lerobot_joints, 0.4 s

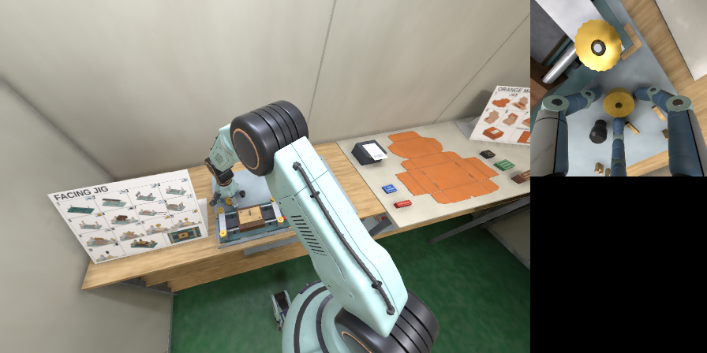R joints -26 46 91 -5 36 10, 478 248 32, 1 0 -100, 94 35 1, 56, tips 0 -36 146, 31 18 146, -31 17 146. Torso joints 290. Base. Camera 44 192 734, 59 -15 -79, -24 -97 0
{"j1.pos": -26.2, "j2.pos": 45.7, "j3.pos": 91.4, "j4.pos": -5.0, "j5.pos": 36.3, "j6.pos": 9.6, "grip.pos": 39, "thumb_x.pos": 0.0, "thumb_y.pos": -35.9, "thumb_z.pos": 146.4, "index_x.pos": 31.1, "index_y.pos": 18.1, "index_z.pos": 146.2, "middle_x.pos": -31.2, "middle_y.pos": 17.4, "middle_z.pos": 146.3, "t1.pos": 290.2, "forward.pos": 0.0, "left.pos": 0.0, "turn_left.pos": 0.0}

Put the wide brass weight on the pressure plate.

{"j1.pos": -26.2, "j2.pos": 45.8, "j3.pos": 91.4, "j4.pos": -5.0, "j5.pos": 36.1, "j6.pos": 9.6, "grip.pos": 33, "thumb_x.pos": 0.0, "thumb_y.pos": -31.0, "thumb_z.pos": 146.4, "index_x.pos": 27.1, "index_y.pos": 16.1, "index_z.pos": 146.2, "middle_x.pos": -27.2, "middle_y.pos": 15.4, "middle_z.pos": 146.3, "t1.pos": 290.2, "forward.pos": -0.1, "left.pos": 0.1, "turn_left.pos": 0.0}
